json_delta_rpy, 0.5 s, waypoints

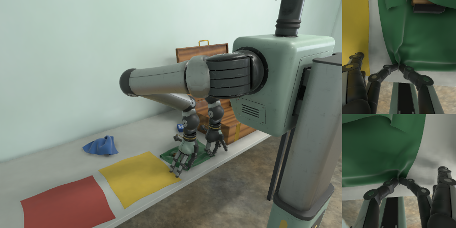R 351 -97 18, -1 -1 -100, 0 -100 1, 0, tips 0 -10 145, 23 88 140, 0 7 146, -23 86 142. L 352 78 18, -1 2 -100, 0 -100 -2, 0, tips 0 9 145, 23 -82 143, 0 -8 147, -23 -85 142. Base. Camera -280 719 684, 70 -59 -41, -64 -77 2

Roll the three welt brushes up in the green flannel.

{"right": {"position": {"x": 7.3, "y": 0.0, "z": 10.2}, "rotation": {"roll": 0.7, "pitch": -0.4, "yaw": 0.5}, "thumb": {"thumb_x": 0.0, "thumb_y": 24.4, "thumb_z": -13.7}, "index": {"index_x": 0.0, "index_y": -4.1, "index_z": 1.9}, "middle": {"middle_x": 0.0, "middle_y": -34.7, "middle_z": -23.3}, "ring": {"ring_x": 0.0, "ring_y": -0.6, "ring_z": 0.4}}, "left": {"position": {"x": 6.0, "y": 1.0, "z": 10.4}, "rotation": {"roll": -1.3, "pitch": -0.1, "yaw": -0.5}, "thumb": {"thumb_x": 0.0, "thumb_y": -24.7, "thumb_z": -14.8}, "index": {"index_x": 0.0, "index_y": 3.9, "index_z": 1.8}, "middle": {"middle_x": 0.0, "middle_y": 37.7, "middle_z": -25.6}, "ring": {"ring_x": 0.0, "ring_y": 7.6, "ring_z": 2.9}}, "base": {"forward": 0.0, "left": 0.2, "turn_left": 0.0}}
